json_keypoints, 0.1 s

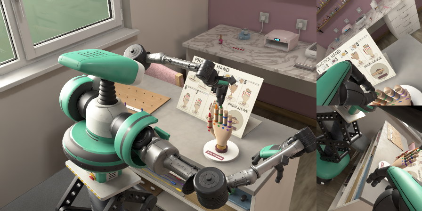R 330 -529 175, 1 0 -100, -6 100 0, 65, tips 15 7 124, 24 87 126, 7 87 125, -10 41 66, -21 39 60. L 475 -194 264, 4 1 -100, -97 -22 -4, 0, tips 16 -38 125, 17 -51 125, 6 -45 62, -10 -43 56, -22 -42 51. Base. Camera -523 -998 1037, 54 66 -52, 75 -65 -5
{"right": {"points": [328.1, -529.1, 295.4, 332.4, -571.3, 175.3, 326.9, -486.1, 175.5], "thumb": [14.6, 6.9, 124.0], "index": [23.7, 87.3, 125.5], "middle": [6.7, 87.4, 125.4], "ring": [-9.6, 40.6, 66.2], "little": [-21.4, 39.0, 59.7]}, "left": {"points": [470.0, -194.3, 384.2, 465.2, -195.7, 263.8, 484.7, -191.3, 264.7], "thumb": [15.8, -38.4, 124.8], "index": [16.7, -50.6, 125.2], "middle": [6.4, -45.3, 62.4], "ring": [-10.4, -42.9, 55.6], "little": [-22.3, -42.0, 50.9]}, "base": [0.0, 0.0, 0.000]}

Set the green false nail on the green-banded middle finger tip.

{"right": {"points": [328.2, -528.9, 295.4, 332.4, -571.3, 175.3, 326.9, -485.7, 175.5], "thumb": [14.7, 6.7, 124.0], "index": [23.7, 87.5, 125.5], "middle": [6.7, 87.5, 125.4], "little": [-21.2, 39.5, 59.2]}, "left": {"points": [470.4, -193.5, 380.0, 465.7, -194.9, 259.7, 485.2, -190.5, 260.5], "thumb": [17.6, -50.4, 120.8], "index": [17.1, -46.5, 123.3], "middle": [6.4, -44.4, 63.0], "ring": [-10.7, -42.4, 56.0], "little": [-21.7, -41.6, 50.9]}, "base": [0.0, -0.1, 0.000]}
